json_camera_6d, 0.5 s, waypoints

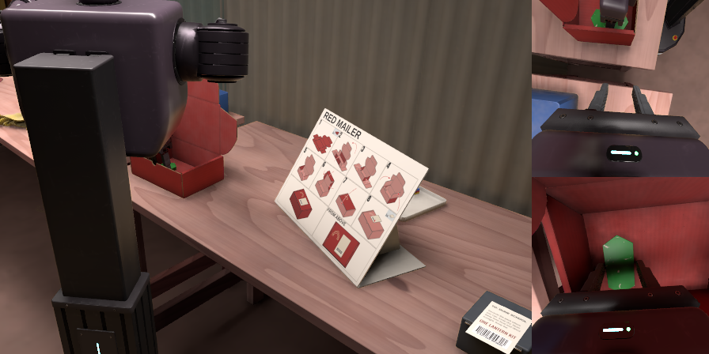R -334 -35 1621, 11 82 56, 76 29 -58, 58. L -505 -192 1647, 25 94 22, -66 33 -68, 44. Base. Camera 724, 1 -89 -45
{"right": {"position": [-0.334, -0.035, 1.621], "rotation": [0.641, -0.490, 0.591, 0.760, 0.294, -0.580], "gripper": 0.058}, "left": {"position": [-0.505, -0.192, 1.647], "rotation": [0.710, -0.025, -0.703, -0.657, 0.335, -0.675], "gripper": 0.044}, "base": [0.000, 0.000, 0.000]}

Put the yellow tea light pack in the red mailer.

{"right": {"position": [-0.286, -0.082, 1.546], "rotation": [0.641, -0.489, 0.591, 0.759, 0.294, -0.581], "gripper": 0.058}, "left": {"position": [-0.504, -0.192, 1.647], "rotation": [0.711, -0.023, -0.703, -0.657, 0.334, -0.676], "gripper": 0.044}, "base": [0.000, 0.000, 0.000]}
